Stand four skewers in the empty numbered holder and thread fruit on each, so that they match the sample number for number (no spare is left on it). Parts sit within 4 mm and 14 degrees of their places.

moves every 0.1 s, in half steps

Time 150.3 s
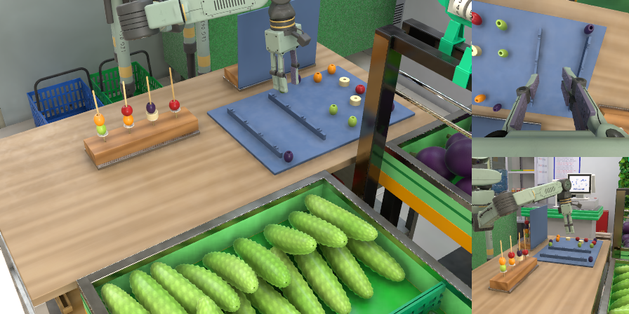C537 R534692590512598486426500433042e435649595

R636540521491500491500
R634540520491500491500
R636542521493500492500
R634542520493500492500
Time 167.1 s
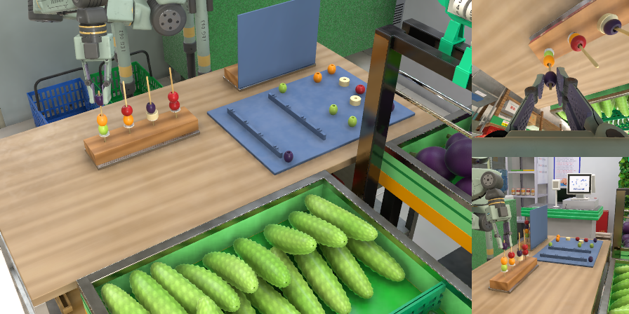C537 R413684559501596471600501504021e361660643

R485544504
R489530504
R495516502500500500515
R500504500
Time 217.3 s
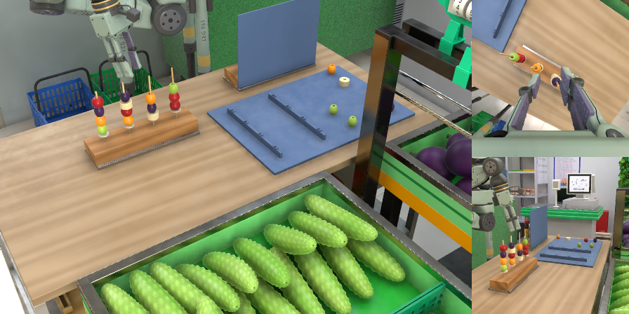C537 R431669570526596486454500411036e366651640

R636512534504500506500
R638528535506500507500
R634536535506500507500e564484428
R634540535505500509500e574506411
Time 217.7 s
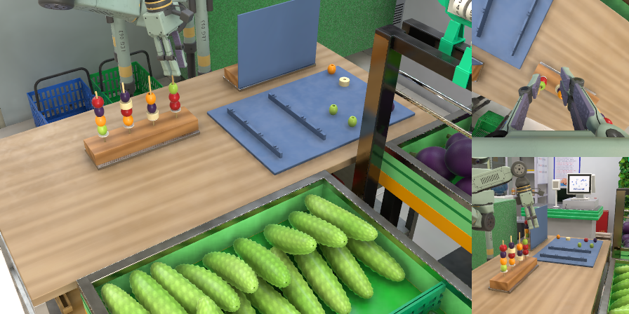C537 R463672578519598490453500411036e378644627

R634542533503500508500e586510410
R632542534504500506500e597510415
R634544535504500506500e608512418
R628544533505500509500e614500434
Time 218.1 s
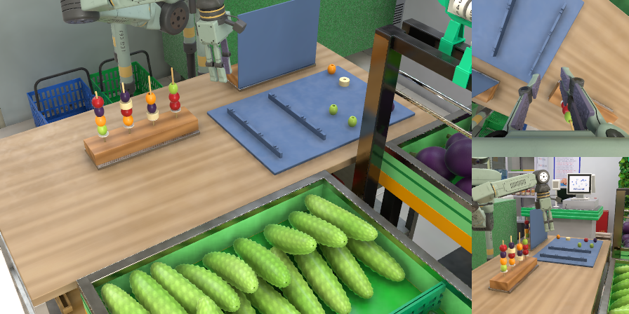C537 R491681585513599493453500412036e398645608

R630546533505500509500e626514437
R630546533504500506500e631522446
R632550534504500506500e636518459
R628548533504500506500
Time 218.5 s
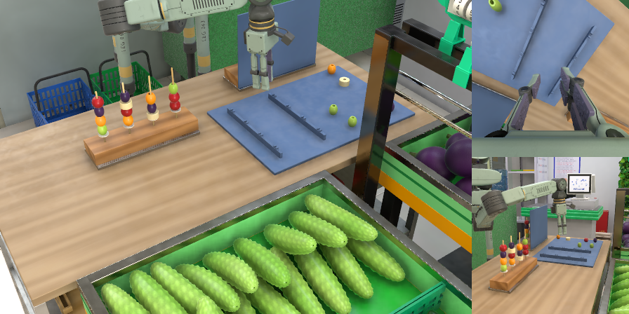C537 R519691592506600497453500412036e427648597

R632548534504500506500
R633550532504500506500
R633550532502500505500
R625548531501500503500
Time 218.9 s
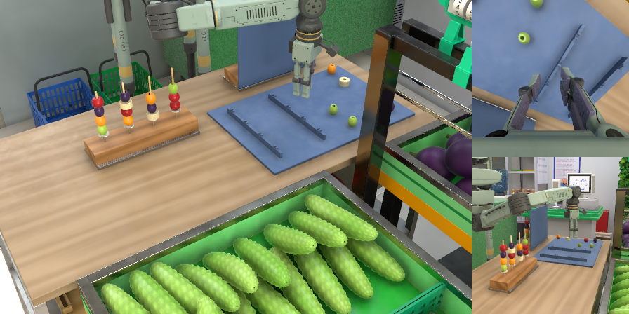C537 R547702599500600500453500412036e457651596

R608540528
R582532518
R547518508
R521508503
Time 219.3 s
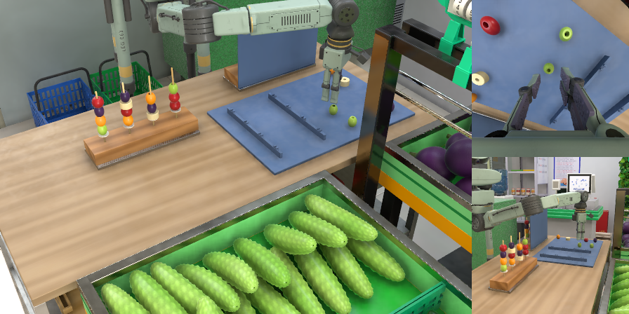C537 R565709604499600500453500412036e475655600

R507502499
hold
hold
hold
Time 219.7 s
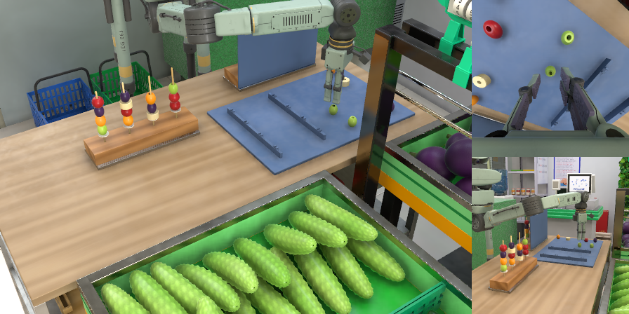C537 R566709604500600500453500412036e476655600

hold
R500518500
R499536502
R500544500
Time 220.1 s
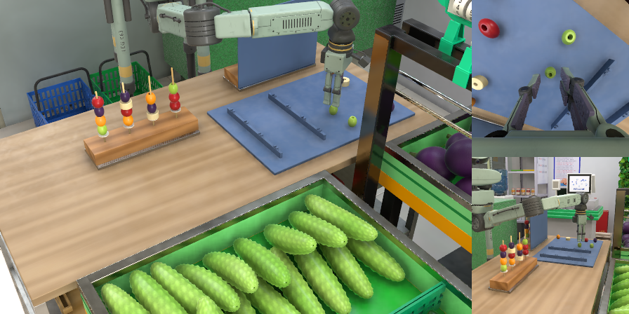C537 R566713604500600500453500412036e475657599

R500538500
R500528500
R500518500500500500483
R500512500
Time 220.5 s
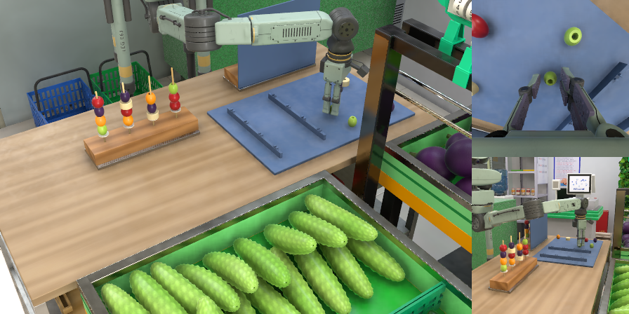C537 R566719604500600500453500412036e475660599

R500508500
R500504500
hold
hold
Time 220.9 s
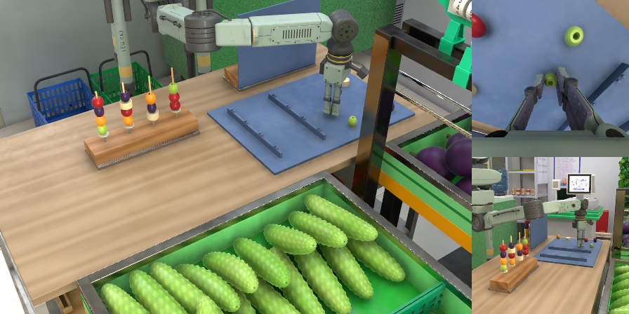C537 R566720604500600500453500412022e475660598

hold
hold
hold
R500474500
R494446499
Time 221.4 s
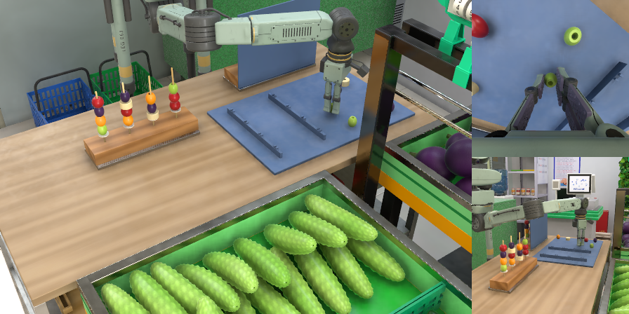C537 R566716604500600500453500412021e475659599

R474412495
R446400488
R413412480
R386438474
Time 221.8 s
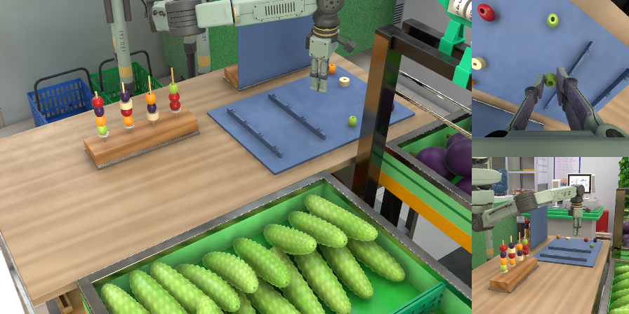C537 R552698601501600500453500412021e465650598

R375456471
R368458470e375486489
R369458473
R366460471
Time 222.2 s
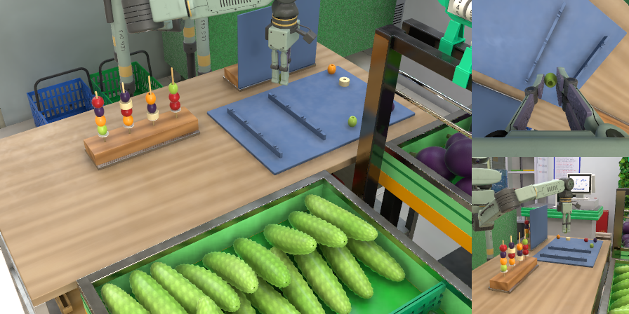C537 R528690596501600500453500412021e438646596

R370462471
R368462470
R368462472
R368462472
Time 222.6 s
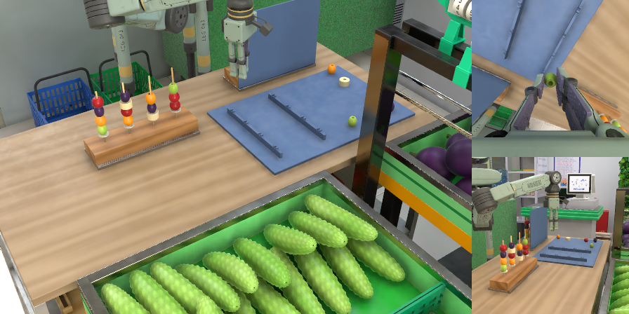C537 R496681590501600500453500412021e413645602

R368464470
R368468470
R366470471e410500558
R366472471e414494566
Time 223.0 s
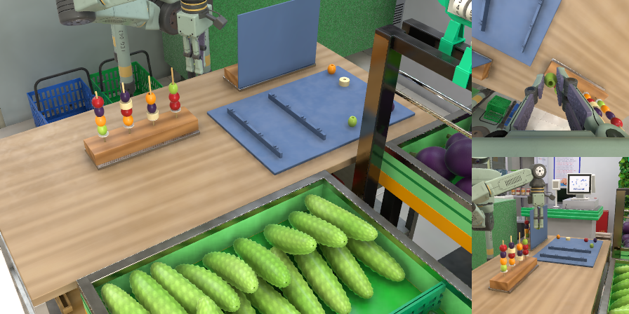C537 R468674584501600500453500412021e392647612

R366474471501500503500e422480579
R372478472e433488573
R394486478e450502552
R418494482e466498541
